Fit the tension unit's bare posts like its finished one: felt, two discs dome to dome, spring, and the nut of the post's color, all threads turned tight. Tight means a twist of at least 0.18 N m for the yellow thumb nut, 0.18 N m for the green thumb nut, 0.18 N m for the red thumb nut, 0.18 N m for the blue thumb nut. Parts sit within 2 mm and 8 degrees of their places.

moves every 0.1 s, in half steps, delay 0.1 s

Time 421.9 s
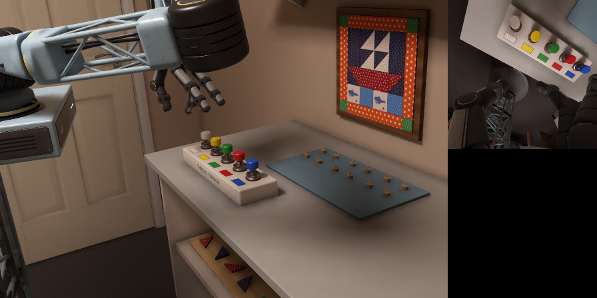C520 R462580561500600500580500440054t500460675i530625657m500537678r470624657e493521451

done
